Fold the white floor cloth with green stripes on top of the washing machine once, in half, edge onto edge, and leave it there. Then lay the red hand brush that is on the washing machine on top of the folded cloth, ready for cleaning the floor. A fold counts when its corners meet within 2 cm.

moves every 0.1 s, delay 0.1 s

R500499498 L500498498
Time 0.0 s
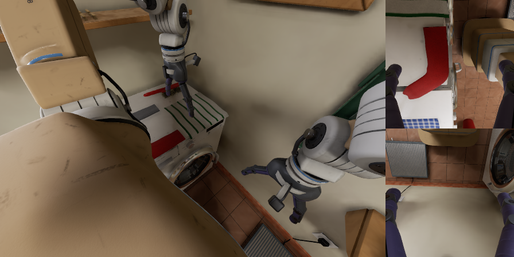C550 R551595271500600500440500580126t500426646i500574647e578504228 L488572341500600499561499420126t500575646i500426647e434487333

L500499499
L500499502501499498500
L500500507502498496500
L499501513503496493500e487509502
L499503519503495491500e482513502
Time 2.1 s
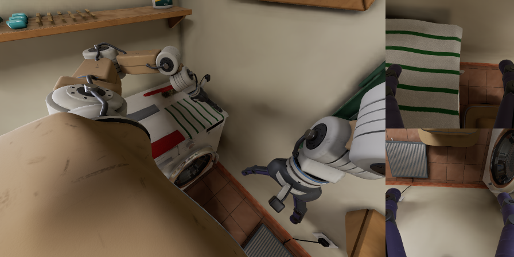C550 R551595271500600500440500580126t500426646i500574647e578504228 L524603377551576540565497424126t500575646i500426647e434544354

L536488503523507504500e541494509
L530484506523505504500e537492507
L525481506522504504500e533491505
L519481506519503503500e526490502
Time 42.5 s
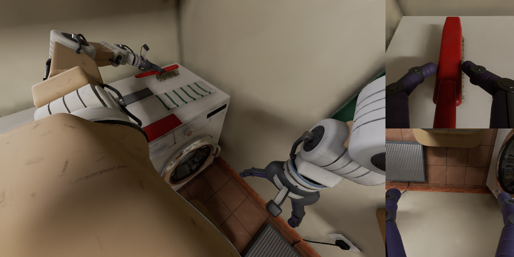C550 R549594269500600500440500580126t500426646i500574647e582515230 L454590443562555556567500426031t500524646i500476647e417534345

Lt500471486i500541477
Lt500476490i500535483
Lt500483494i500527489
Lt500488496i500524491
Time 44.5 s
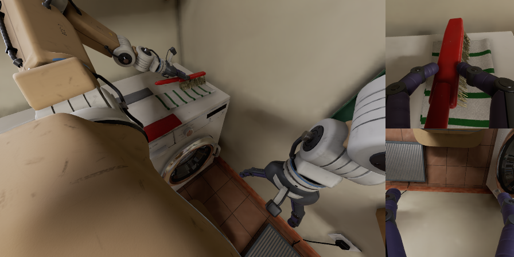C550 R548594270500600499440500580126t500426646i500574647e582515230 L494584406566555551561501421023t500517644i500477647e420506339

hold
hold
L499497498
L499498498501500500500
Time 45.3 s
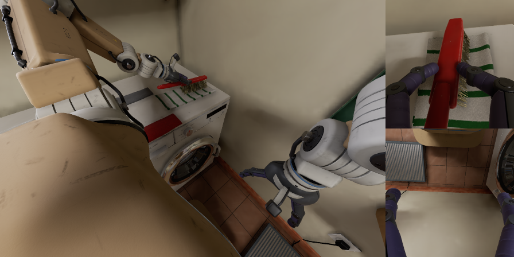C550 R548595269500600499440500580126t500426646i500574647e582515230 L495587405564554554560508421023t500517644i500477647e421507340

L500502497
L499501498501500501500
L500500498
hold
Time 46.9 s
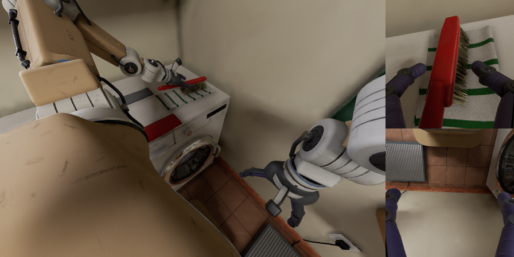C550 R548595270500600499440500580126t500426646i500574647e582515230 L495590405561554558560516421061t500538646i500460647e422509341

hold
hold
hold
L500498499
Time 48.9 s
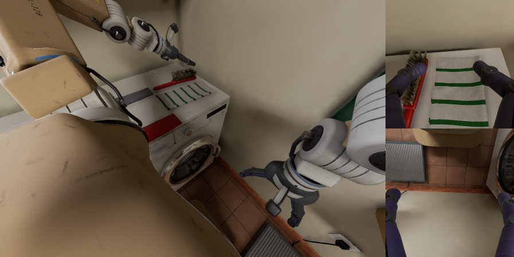C550 R548595270500600499440500580126t500426646i500574647e582515230 L495562405565555553560506421062t500539646i500460647e422492329

L492504513497502502500
L485510529494504504500
L482517538493505505500
L482520538494505506500
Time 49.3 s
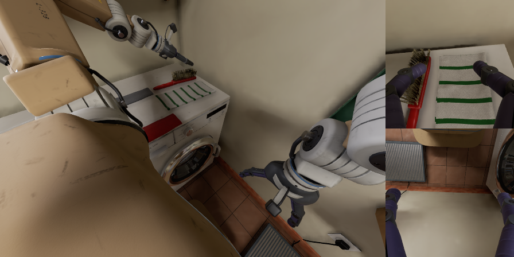C550 R548595270500600500440500580126t500426646i500574647e582515231 L492565414565560547557503418062t500539646i500461647e424497336

L483522534495504506500
L485522529496503505500
L487522524496503504500
L490519518497502503500
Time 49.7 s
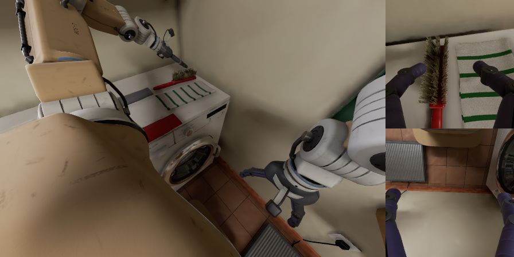C550 R548595269500600500440500580126t500426646i500574647e582515230 L485575427562568539552501414062t500539646i500461647e429506344

L494510510
L497502502
hold
hold
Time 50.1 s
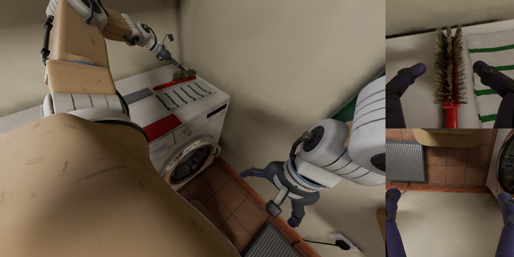C550 R548594269500600500440500580126t500426646i500574647e582515230 L482581432561571535550500413062t500539646i500461647e433513349

hold
hold
L499507498
L499516497
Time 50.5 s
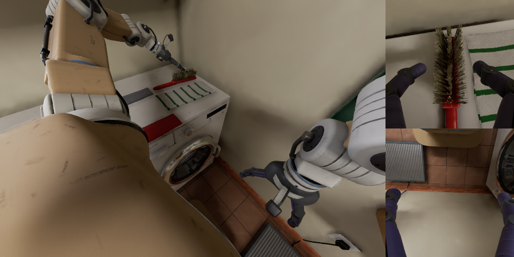C550 R548595269500600499440500580126t500426646i500574647e582515230 L482581432561571536550500414062t500539646i500461647e433513349

L498524497
L499527498500501500500e508519508
L500528498
L500526497
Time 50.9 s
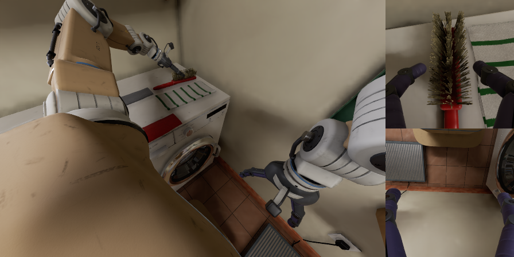C550 R548594269500600500440500580126t500426646i500574647e582515230 L482591432561571535550500413062t500539646i500461647e434519351

L499520497
L499514497
L499507497
hold
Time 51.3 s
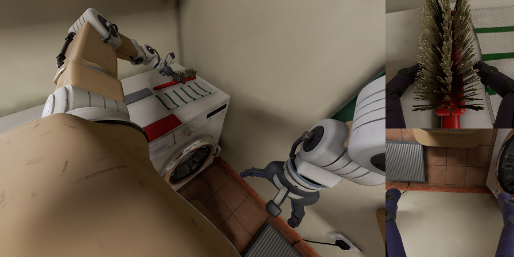C550 R548594269500600500440500580126t500426646i500574647e582515230 L482601432561571535550500413062t500539646i500461647e435526353

hold
hold
hold
L500497497
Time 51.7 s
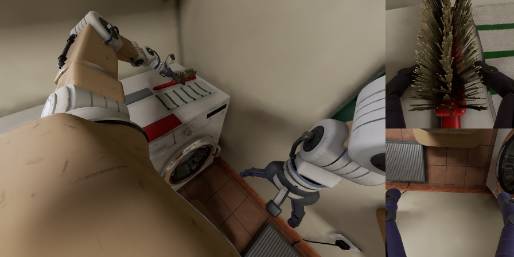C550 R548594269500600500440500580126t500426646i500574647e582515230 L482602432561571535550500413062t500539646i500461647e435526353

L501497496
hold
hold
hold
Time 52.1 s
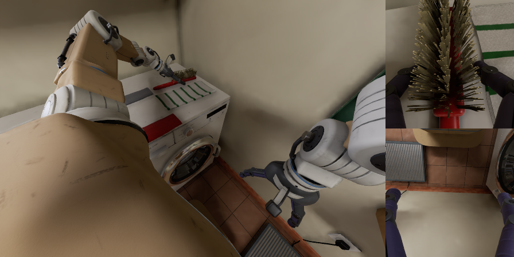C550 R548594269500600499440500580126t500426646i500574647e582515230 L482602432561571535550500413062t500539646i500461647e435526353

Lt500488500i500512500
hold
Lt500488500i500512500
Lt500488500i500512500
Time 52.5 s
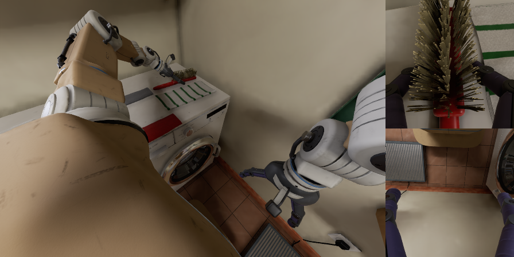C550 R548594269500600499440500580126t500426646i500574647e582515230 L482602432561571535550500413043t500529646i500470647e435526353

Lt500489500i500512500
Lt500495498i500511497
L499497497t500485493i500526489
Lt500474487i500540478
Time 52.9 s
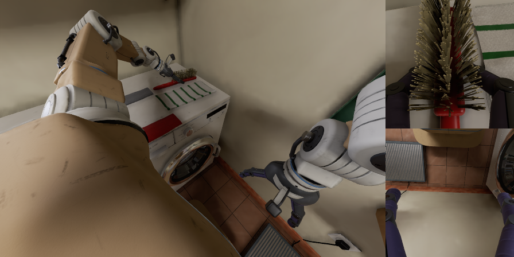C550 R548594269500600500440500580126t500426646i500574647e582515230 L482602432561571535550500413031t500524646i500476647e435526353

Lt500471486i500540477
Lt500469486i500542477
hold
hold
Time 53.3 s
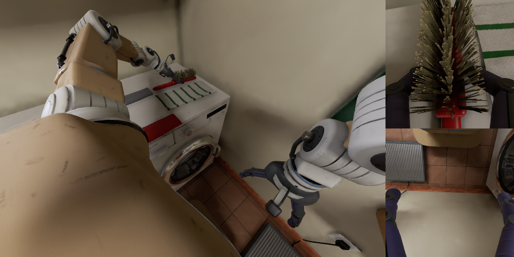C550 R548594269500600499440500580126t500426646i500574647e582515230 L482602432561571535550500413029t500523645i500477646e435526353

Lt500470486
hold
L500495497
hold
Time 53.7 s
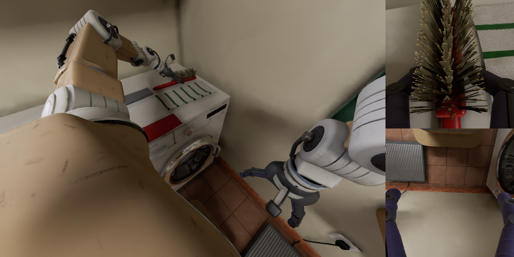C550 R548594269500600499440500580126t500426646i500574647e582515230 L482602432561571535550500413029t500523645i500477646e435526353

hold
hold
L499490497
L500481497
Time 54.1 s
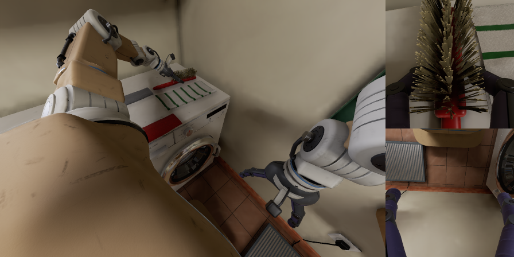C550 R548594269500600499440500580126t500426646i500574647e582515230 L482601432561571535550500413029t500523645i500477646e435526353

L500476496
L500476496
L500483496
hold
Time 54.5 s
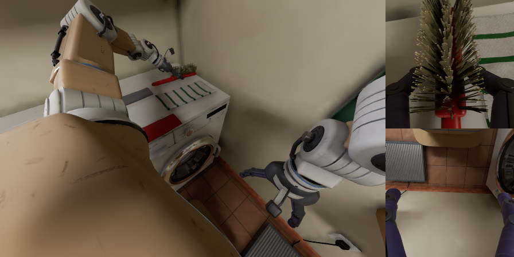C550 R548594269500600499440500580126t500426646i500574647e582515230 L482593432561571535550500413029t500523645i500477646e434519351

hold
hold
hold
hold
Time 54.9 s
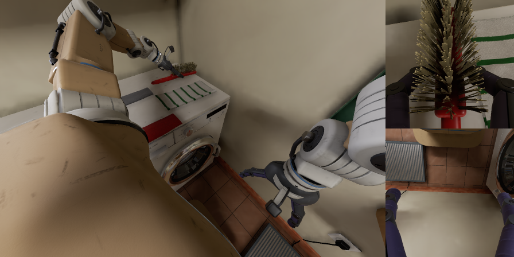C550 R548595269500600499440500580126t500426646i500574647e582515230 L482593431561571535550500413029t500523645i500477646e434519351

L500498498
hold
hold
hold
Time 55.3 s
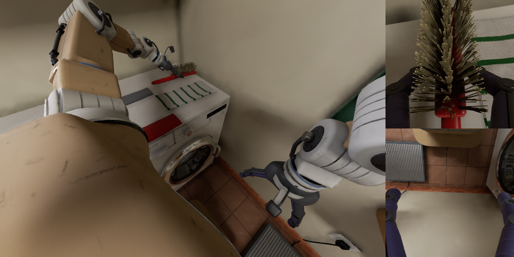C550 R548594269500600499440500580126t500426646i500574647e582515230 L482593432561571535550500413029t500523645i500477646e434519351

L507494486
L515491475500499500500
L520491467
L522495463500499501500
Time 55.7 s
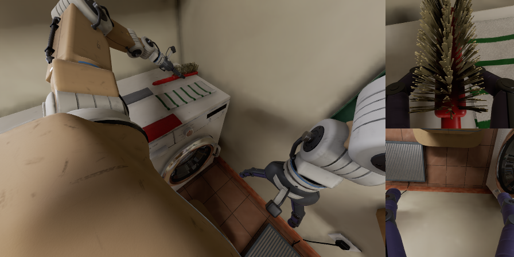C550 R548594269500600499440500580126t500426646i500574647e582515230 L486591425561571536550500414029t500523645i500477646e434511348

L522502463500498500500
L521507466
L517513473
L512516481
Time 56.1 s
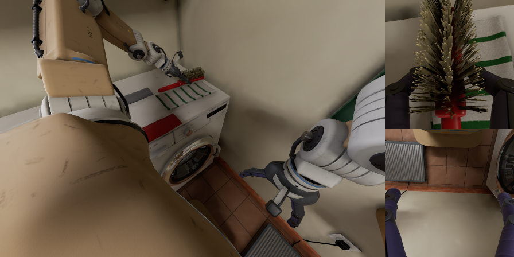C550 R548595269500600499440500580126t500426646i500574647e582515230 L496594411560571537552500415029t500523645i500477646e435505346

L506515489500500500500
L501512494
L499506497
hold
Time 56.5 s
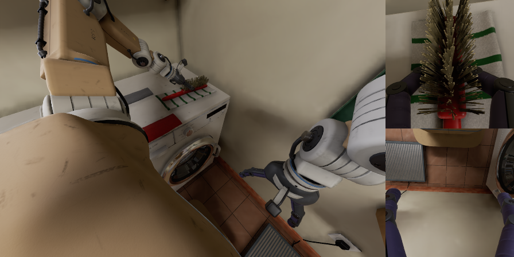C550 R548595270500600500440500580126t500426646i500574647e582515231 L499598408561569539552501415019t500517644i500481645e435508348

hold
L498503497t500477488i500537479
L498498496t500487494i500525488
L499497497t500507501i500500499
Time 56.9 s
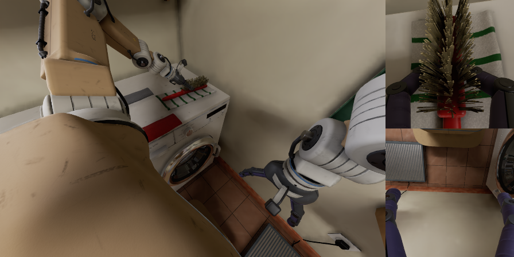C550 R548595270500600500440500580126t500426646i500574647e582515231 L499598408561570538552501415019t500517644i500482645e435508348

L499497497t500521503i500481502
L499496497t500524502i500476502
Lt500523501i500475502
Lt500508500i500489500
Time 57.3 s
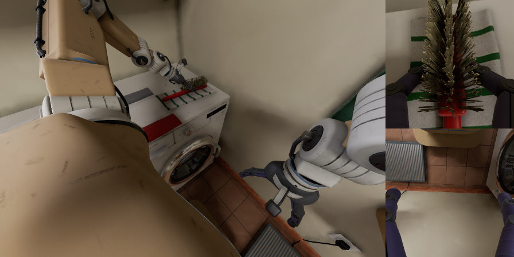C550 R548594270500600499440500580126t500426646i500574647e582515230 L498597407560571537552500415056t500538646i500465647e435506347

L500497499t500501500i500498500
L500496499t500497500
L500495498
L499494498
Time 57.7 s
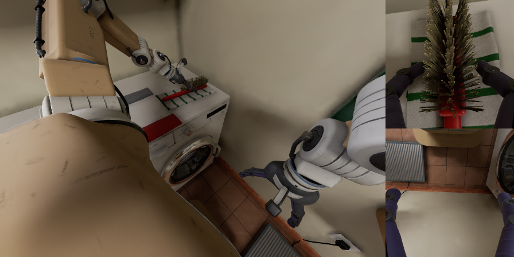C550 R548594270500600499440500580126t500426646i500574647e582515230 L498597407560571537552500415065t500542646i500459647e435506346

L499492498
L499486499
L500479499
L500469498
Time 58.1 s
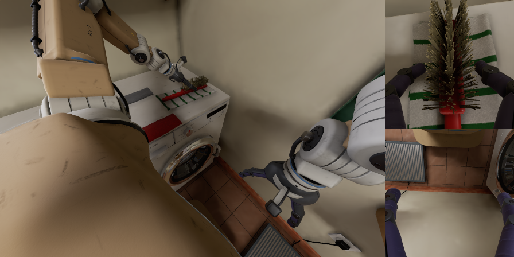C550 R548594269500600499440500580126t500426646i500574647e582515230 L498594407560571537552500415064t500541646i500460647e435504345

L500461498
L500456498
L500455498
L499459498
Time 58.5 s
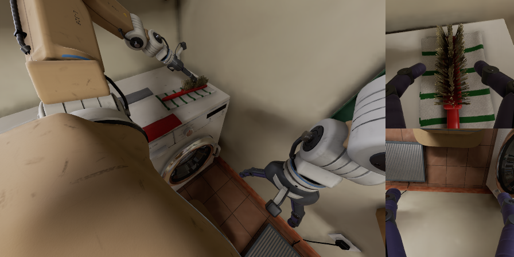C550 R548595269500600499440500580126t500426646i500574647e582515230 L498576407560571537552500415064t500541646i500460647e435492337

L500468499
L500481499
L500492499
hold
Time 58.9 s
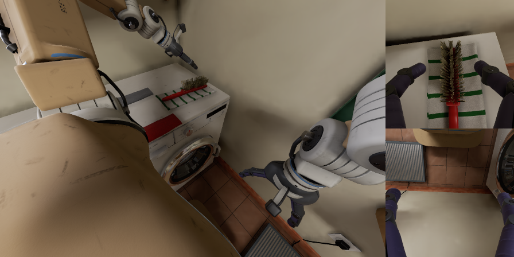C550 R548595270500600499440500580126t500426646i500574647e582515230 L498566407560571537552500415064t500541646i500460647e434489334

hold
hold
hold
hold
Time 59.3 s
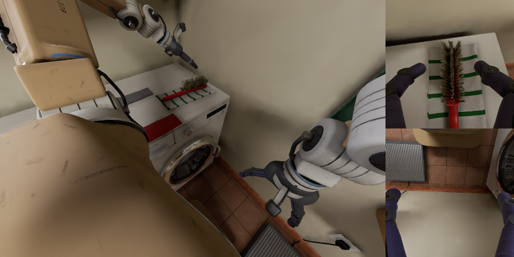C550 R548595270500600499440500580126t500426646i500574647e582515230 L498566407560571537552500415064t500541646i500460647e435488334

L500499499
hold
hold
hold
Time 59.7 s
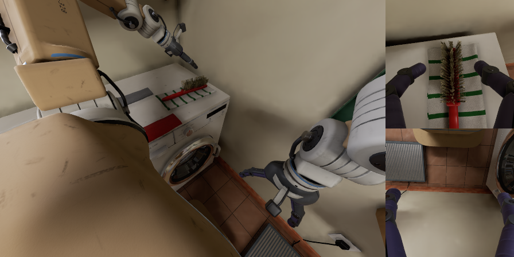C550 R548595270500600499440500580126t500426646i500574647e582515230 L498566408560571537552500415064t500541646i500460647e435489334

hold
hold
hold
hold
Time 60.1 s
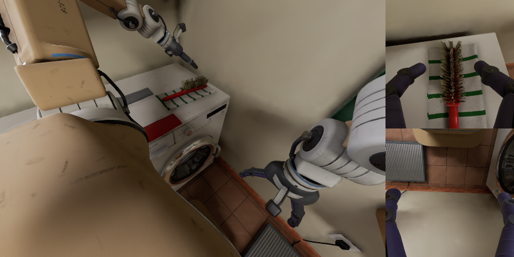C550 R548595270500600500440500580126t500426646i500574647e582515230 L498566408560571537552500415064t500541646i500460647e435489334

hold
hold
hold
hold
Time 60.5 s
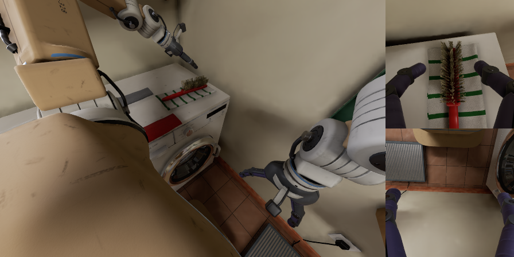C550 R548595270500600500440500580126t500426646i500574647e582515230 L498566408560571537552500415064t500541646i500460647e435489334

hold
hold
hold
hold
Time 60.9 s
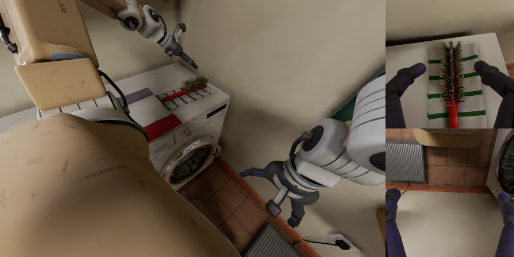C550 R548595270500600500440500580126t500426646i500574647e582515230 L498566408560571537552500415064t500541646i500460647e435489334

done
